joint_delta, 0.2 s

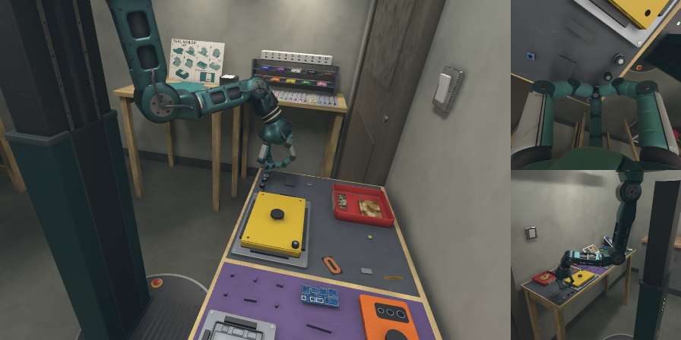R joints -43 1 98 -28 -70 -134, 375 209 899, 0 0 -100, -100 0 0, 11, tips 0 -14 136, 12 7 136, -12 7 136. Torso joints 829. Base. Camera 456 -562 1305, -15 87 -48, 98 20 6

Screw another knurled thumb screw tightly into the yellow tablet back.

R597502504554537399489t500505497i492496496m506496496 B500500500
